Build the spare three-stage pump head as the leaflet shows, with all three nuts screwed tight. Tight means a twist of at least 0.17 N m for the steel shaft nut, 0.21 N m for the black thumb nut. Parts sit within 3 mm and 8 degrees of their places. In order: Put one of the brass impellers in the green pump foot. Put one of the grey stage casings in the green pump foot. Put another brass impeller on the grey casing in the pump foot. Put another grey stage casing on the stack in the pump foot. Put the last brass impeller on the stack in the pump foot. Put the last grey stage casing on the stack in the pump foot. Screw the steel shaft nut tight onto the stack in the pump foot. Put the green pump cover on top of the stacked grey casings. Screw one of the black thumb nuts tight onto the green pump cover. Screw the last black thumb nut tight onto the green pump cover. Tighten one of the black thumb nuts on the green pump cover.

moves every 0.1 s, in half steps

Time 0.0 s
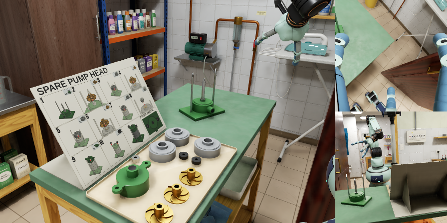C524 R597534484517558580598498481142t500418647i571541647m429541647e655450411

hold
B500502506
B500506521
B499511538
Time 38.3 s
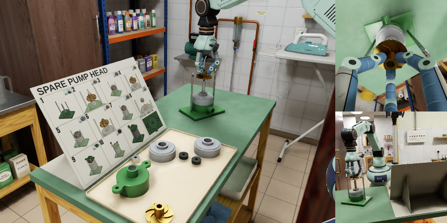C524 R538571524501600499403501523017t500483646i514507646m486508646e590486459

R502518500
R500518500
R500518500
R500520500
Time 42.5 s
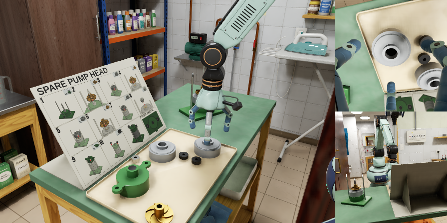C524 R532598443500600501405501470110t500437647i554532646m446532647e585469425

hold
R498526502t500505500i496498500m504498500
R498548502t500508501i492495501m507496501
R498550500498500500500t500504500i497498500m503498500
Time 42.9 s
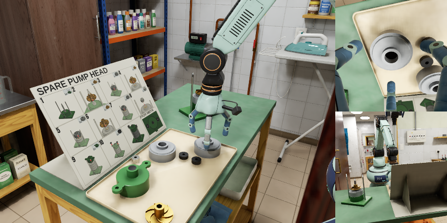C524 R532603443500600500405501470102t500441647i551530647m449530647e582472427

R498542500t500506500i492495500m508495500
R498532500t500498500i502501500m499500500
R500524500t500502500i494496500m507496500
R500512500t500497500i504502500m496502500
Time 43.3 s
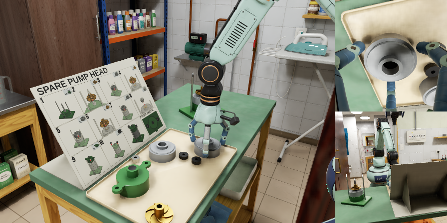C524 R531611443500600500405500470095t500443647i548528647m452527647e578477428

hold
hold
hold
Rt500507500i495497500m505497500
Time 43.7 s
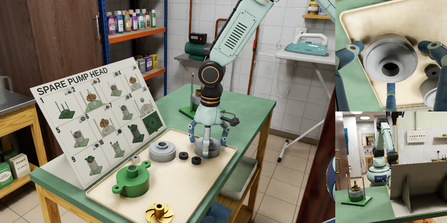C524 R532611443500600500405500470100t500442647i550529647m450529647e578477428

Rt500513500i490494500m510494500
Ri490494500
Rt500499500i499500500m501500500
Rt500502499i493496499m506497499
Rt500508498i486492498m513492498
Rt500512498i483490497m516491497
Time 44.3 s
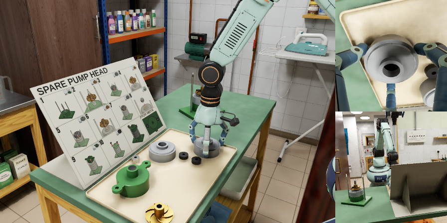C524 R531611443500600500405500470084t500450646i543525646m456524646e578477428

Ri485492498
hold
Rm515492498
hold
Ri485492498
R500498500
R500492500
R500470502
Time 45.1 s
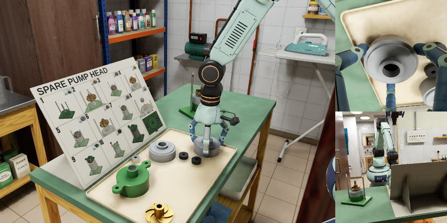C524 R531610443500600500405500470083t500450646i543524646m457524646e578476428

R500448506
R503430524500502500500
R503418546500504500500
R503420560500506500500
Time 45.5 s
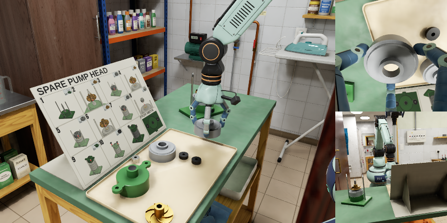C524 R532593451500600500404500472083t500450646i543524646m457524646e586469427

R504426570500506500500
R506432574500506500500
R506434578500508500500
R505438580500510500500
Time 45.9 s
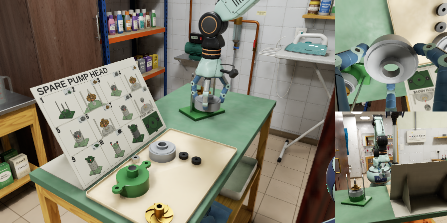C524 R533578467499600499403499478083t500450646i543524646m457524646e593466430

R505442582502510498500
R505446584502510498500
R505448588500510500500
R505452588500510500500
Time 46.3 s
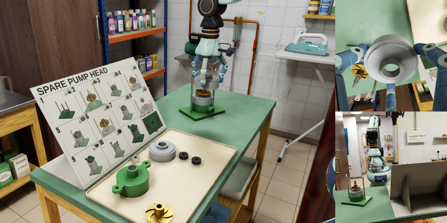C524 R535566487500600499401500485083t500450646i543524646m457524646e595467436

R507454593502510500500
R507458593502508500500
R507466595502508500500
R506478597502508500500
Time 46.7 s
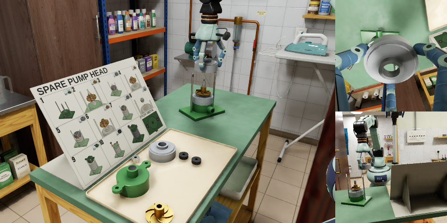C524 R536558505500600500400500491083t500450646i543524646m457524646e594472445

R506490597500508500500
R505518580500506500500
R505544560502504500500
R502556532
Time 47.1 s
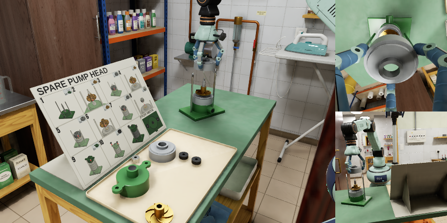C524 R538563523500600500400500496083t500450646i543524646m457524646e591482457

R501554510
R500534500
hold
hold
hold
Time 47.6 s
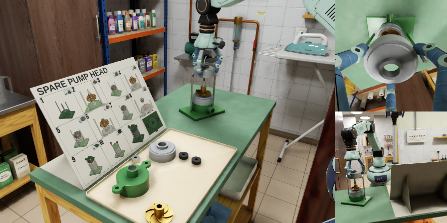C524 R538569524500600500400500496083t500450646i543524646m457524646e590485458

R500504500
R502512500
R502524500500500498500
R502536500
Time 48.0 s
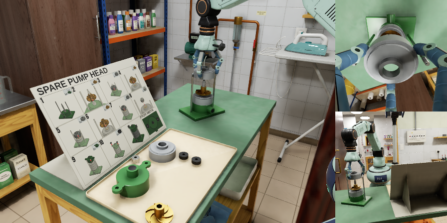C524 R538571524500600500400500496083t500450646i543524646m457524646e590486459

R500548500
R500554500
R500556498
R500554498
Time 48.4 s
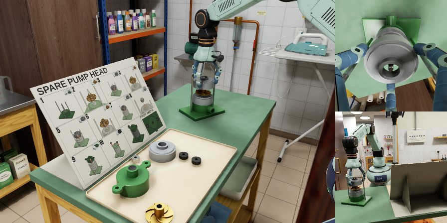C524 R538583524501600500400501496083t500450646i543524646m457524646e588489461

R502542500
R500524500t500510499i485493498m516493498
R500518500
R500518500
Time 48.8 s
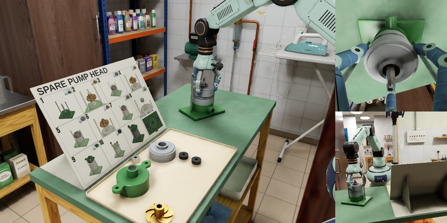C524 R538590524501600500400501496083t500450646i543524646m457525646e587492462

R500516500
R500510500
R500506500
hold
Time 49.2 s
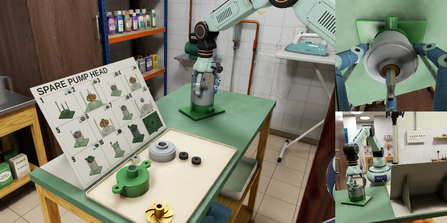C524 R538593524500600500400500496083t500451646i543524646m457525646e586493463

hold
R500502500t500505500i492496500m508496500
R500494500t500501500i500500501m500500501
R500468500t500498500i502501500m498501500
R500436500t500496500i503502500m497502500
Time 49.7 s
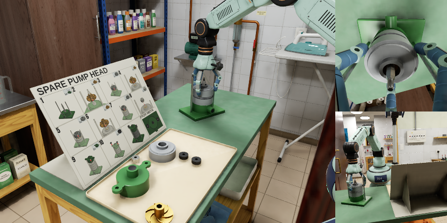C524 R538588524500600500400500496087t500449646i545526647m455526647e587492462

R500404498t500491500i507504499m493504499
R498390494t500492500
R490396467t500495500
R482416437500500500500m498501500
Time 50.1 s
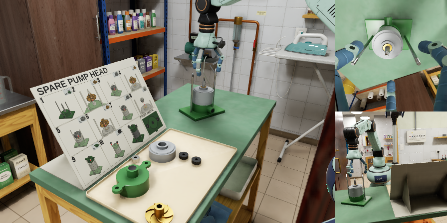C524 R536565519500600501400500496101t500441646i551529646m449529646e590483456

R473440408506498506500
R470464392511498513500
R469482382515496521500
R469494380516496527500
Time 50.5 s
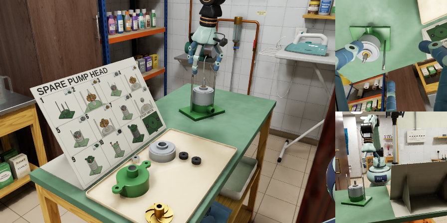C524 R529559495488599511401488493102t500441646i551529646m448529646e597467438

R469504378518496531500
R469510380516494533500
R471514382510494531500
R469518384504494526500
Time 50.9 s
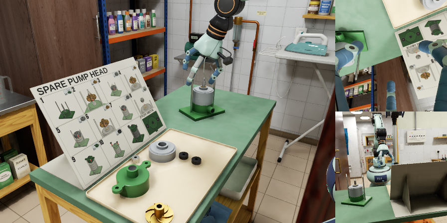C524 R522561469465591520407467487102t500441646i551529646m449529646e607457423

R467522384499492520500
R466524386493492512500
R466526386492492508500
R466530386490492503500
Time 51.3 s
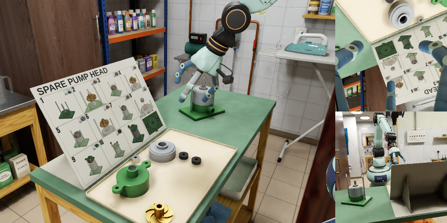C524 R514566443456588515411458483102t500441646i551529646m448529646e607456417

R466532388488490499500
R464534388488490497500
R462536388489492489500
R462540388487494477500
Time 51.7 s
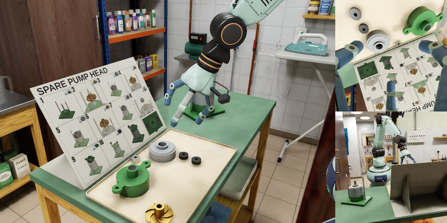C524 R508572421458591506410460481102t500441646i551529646m448529646e599459413

R462540390490494469500
R462542388492494463500
R462546390494494464500
R462550390496496464500
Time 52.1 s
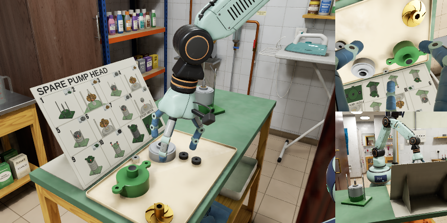C524 R499583394486599500403486479102t500441646i551529646m448529646e581470406

R466556394500496470500
R470558402501496480500
R478554427499498488500
R486544457
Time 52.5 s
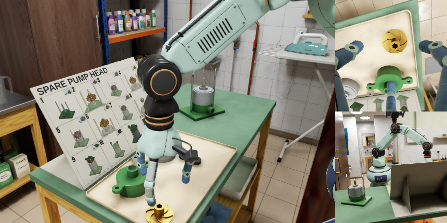C524 R494595375501600500403501477102t500441646i551529646m448529646e565486395

R495526482
hold
hold
hold
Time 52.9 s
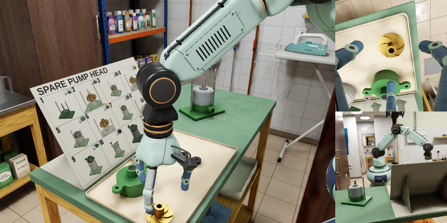C524 R493597373500600499403500477102t500441646i551529646m448529646e564488393

R498512502t500507500i494497500m506497500
R498526500t500513500i489494500m511494500
R500530500502498500500i489494500m511494500
R500526500i489494500m511494500
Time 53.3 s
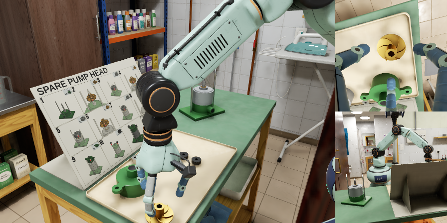C524 R493602374500600500403500476080t500453647i542524646m458524646e562491393

R500524500t500504500i489494500m510494500
R500522500t500511500i490494500m510494500
R500520500t500511500i490494500m510494500
R500518500t500512500i490494500m510494500
